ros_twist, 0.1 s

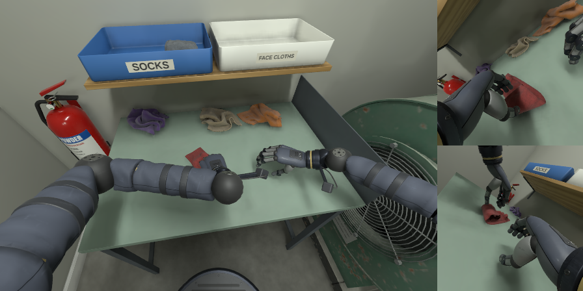R 497 -178 853, 16 47 -87, 28 82 50, 56, tips 15 11 124, 21 82 125, 4 82 125, -12 83 122, -27 85 109. L 465 4 868, 21 6 -98, -94 -26 -21, 44, tips 15 -17 124, 21 -77 125, 4 -76 125, -12 -77 122, -27 -79 109. Base. Head 0 49. Camera 128 0 1399, 66 0 -75, 0 -100 0

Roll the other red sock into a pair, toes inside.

right_twist: {linear: {x: 0.000, y: 0.000, z: 0.000}, angular: {x: 0.00, y: 0.00, z: 0.00}}
right_gripper: {position: 0.056}
right_thumb: {thumb_x: 0.000, thumb_y: 0.000, thumb_z: 0.000}
right_index: {index_x: 0.000, index_y: 0.000, index_z: 0.000}
right_middle: {middle_x: 0.000, middle_y: 0.000, middle_z: 0.000}
right_ring: {ring_x: 0.000, ring_y: 0.000, ring_z: 0.000}
right_little: {little_x: 0.000, little_y: 0.000, little_z: 0.000}
left_twist: {linear: {x: -0.007, y: 0.003, z: -0.001}, angular: {x: 0.00, y: 0.00, z: 0.00}}
left_gripper: {position: 0.044}
left_thumb: {thumb_x: 0.000, thumb_y: 0.000, thumb_z: 0.000}
left_index: {index_x: 0.000, index_y: 0.000, index_z: 0.000}
left_middle: {middle_x: 0.000, middle_y: 0.000, middle_z: 0.000}
left_ring: {ring_x: 0.000, ring_y: 0.000, ring_z: 0.000}
left_little: {little_x: 0.000, little_y: 0.000, little_z: 0.000}
cmd_vel: {linear: {x: 0.000, y: 0.000}, angular: {z: 0.00}}
head: {pan: 0.00, tilt: 0.00}
